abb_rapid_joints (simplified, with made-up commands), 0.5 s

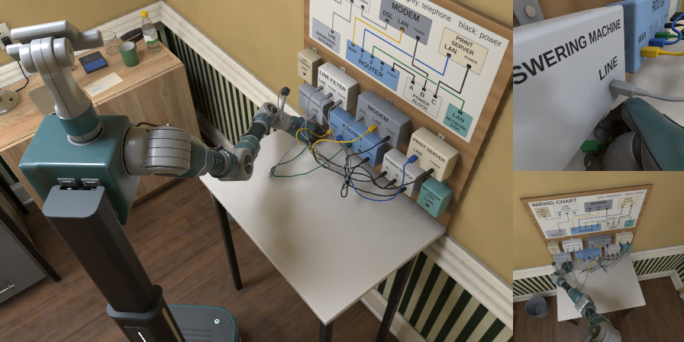R joints 32 17 0 44 -43 -64 146, 624 -503 14, 60 -38 -71, -54 -84 -1, 13, tips 15 27 124, 15 67 125, 6 43 74, -10 40 66, -21 39 60. Torso joints 866. Base. Camera -626 -485 1248, 64 11 -76, 8 -99 -8
MoveAbsJ [32.4,16.9,-0.3,44.3,-42.5,-64.5,146.2], v10, fine, tool0;
g_MoveTo 13.4;
Set_thumb [15.4,26.9,124.3];
Set_index [15.2,67.1,125.4];
Set_middle [6.5,43.5,74.2];
Set_ring [-10.1,40.1,65.8];
Set_little [-20.9,38.7,59.8];
Set_torso [866.0];
Set_base [0.0,0.0,0.0];

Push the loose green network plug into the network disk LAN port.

MoveAbsJ [33.4,16.8,-1.5,42.4,-44.5,-65.1,147.2], v20, fine, tool0;
g_MoveTo 14.4;
Set_thumb [14.8,26.5,124.3];
Set_index [14.9,67.3,125.4];
Set_middle [6.4,43.4,73.9];
Set_ring [-10.2,40.3,65.3];
Set_little [-20.5,38.4,59.7];
Set_base [0.1,-0.1,0.0];
